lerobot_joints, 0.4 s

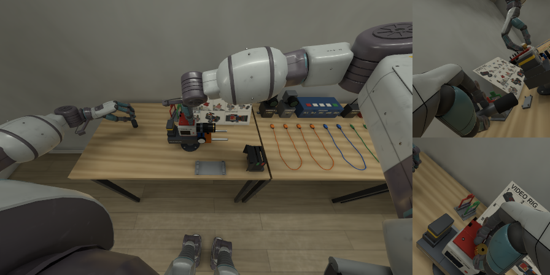R joints 100 18 -106 112 53 -69 85, 556 156 223, -8 -2 -100, 94 34 -8, 19, tips 20 38 153, 34 76 154, 9 78 154. L joints 10 71 -19 82 159 -52 -103, 590 515 155, 40 -50 -77, -47 61 -64, 14, tips 22 -40 153, 34 -73 155, 9 -74 154. Torso joints 567. Base. Head 8 54. Camera 102 10 717, 58 8 -81, 14 -99 0
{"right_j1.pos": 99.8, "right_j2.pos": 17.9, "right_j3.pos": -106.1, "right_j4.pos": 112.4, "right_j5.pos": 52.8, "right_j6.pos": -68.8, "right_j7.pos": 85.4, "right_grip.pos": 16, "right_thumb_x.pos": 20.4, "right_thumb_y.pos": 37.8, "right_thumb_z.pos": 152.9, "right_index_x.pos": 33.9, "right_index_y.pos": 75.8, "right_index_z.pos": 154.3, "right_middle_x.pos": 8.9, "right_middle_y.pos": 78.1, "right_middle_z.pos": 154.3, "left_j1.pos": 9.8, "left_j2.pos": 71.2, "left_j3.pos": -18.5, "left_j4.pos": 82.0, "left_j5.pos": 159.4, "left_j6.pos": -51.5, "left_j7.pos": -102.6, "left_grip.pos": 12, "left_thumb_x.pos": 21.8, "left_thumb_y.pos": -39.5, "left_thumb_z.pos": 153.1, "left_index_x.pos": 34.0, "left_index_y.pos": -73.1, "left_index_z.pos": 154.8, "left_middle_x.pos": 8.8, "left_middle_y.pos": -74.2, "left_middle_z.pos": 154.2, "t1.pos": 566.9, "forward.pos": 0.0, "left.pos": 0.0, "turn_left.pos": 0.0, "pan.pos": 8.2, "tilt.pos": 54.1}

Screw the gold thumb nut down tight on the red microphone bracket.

{"right_j1.pos": 95.7, "right_j2.pos": 8.1, "right_j3.pos": -101.6, "right_j4.pos": 104.9, "right_j5.pos": 60.6, "right_j6.pos": -99.9, "right_j7.pos": 130.2, "right_grip.pos": 3, "right_thumb_x.pos": 23.2, "right_thumb_y.pos": 48.2, "right_thumb_z.pos": 150.5, "right_index_x.pos": 32.7, "right_index_y.pos": 70.7, "right_index_z.pos": 153.1, "right_middle_x.pos": 8.7, "right_middle_y.pos": 73.7, "right_middle_z.pos": 152.2, "left_j1.pos": 9.8, "left_j2.pos": 71.1, "left_j3.pos": -18.6, "left_j4.pos": 81.9, "left_j5.pos": 159.3, "left_j6.pos": -51.5, "left_j7.pos": -102.6, "left_grip.pos": 0, "left_thumb_x.pos": 23.7, "left_thumb_y.pos": -57.5, "left_thumb_z.pos": 148.1, "left_index_x.pos": 32.4, "left_index_y.pos": -64.1, "left_index_z.pos": 151.8, "left_middle_x.pos": 8.3, "left_middle_y.pos": -65.6, "left_middle_z.pos": 150.6, "t1.pos": 567.4, "forward.pos": 0.0, "left.pos": -0.1, "turn_left.pos": 0.0, "pan.pos": 8.2, "tilt.pos": 54.1}
